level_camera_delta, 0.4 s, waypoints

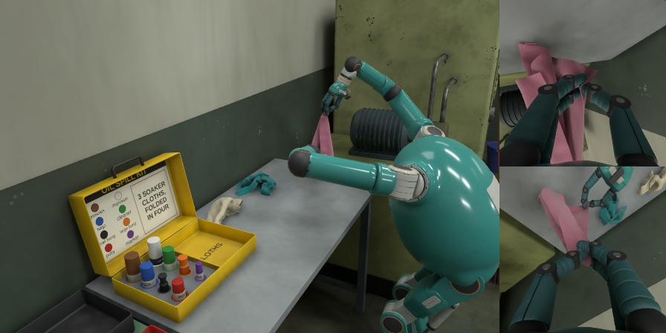R 326 445 1757, -45 88 12, -81 -34 -48, 0, tips 0 0 144, 12 -1 146, -12 5 147. L 230 670 1716, 4 50 87, -93 -30 21, 0, tips 0 3 145, 12 -2 147, -12 -3 147. Base. Camera 1643, -2 37 93, 100 6 0

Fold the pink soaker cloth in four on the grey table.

R506504496514477496500t500527480i500477485m500476485 L491487464487489518500t500470479i500527483m500526484 B500500500
